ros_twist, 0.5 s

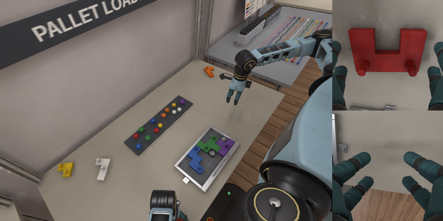R 365 -261 1011, 0 -1 -100, 23 -97 0, 40, tips 19 -28 131, 19 28 131, -19 28 131, -19 -28 131. L 269 332 899, 0 0 -100, 97 24 0, 112, tips 19 65 131, 19 -65 131, -19 -65 131, -19 65 131. Base. Camera 157 377 1651, 49 -42 -76, -72 -69 -8

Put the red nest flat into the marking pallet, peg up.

right_twist: {linear: {x: 0.000, y: 0.000, z: 0.000}, angular: {x: 0.00, y: 0.00, z: 0.00}}
right_gripper: {position: 0.040}
right_thumb: {thumb_x: 0.000, thumb_y: 0.000, thumb_z: 0.000}
right_index: {index_x: 0.000, index_y: 0.000, index_z: 0.000}
right_middle: {middle_x: 0.000, middle_y: 0.000, middle_z: 0.000}
right_ring: {ring_x: 0.000, ring_y: 0.000, ring_z: 0.000}
left_twist: {linear: {x: -0.001, y: 0.000, z: -0.018}, angular: {x: 0.00, y: 0.00, z: 0.00}}
left_gripper: {position: 0.112}
left_thumb: {thumb_x: 0.000, thumb_y: -0.005, thumb_z: -0.001}
left_index: {index_x: 0.000, index_y: 0.005, index_z: -0.001}
left_middle: {middle_x: 0.000, middle_y: 0.005, middle_z: -0.001}
left_ring: {ring_x: 0.000, ring_y: -0.005, ring_z: -0.001}
cmd_vel: {linear: {x: 0.000, y: 0.000}, angular: {z: 0.000}}
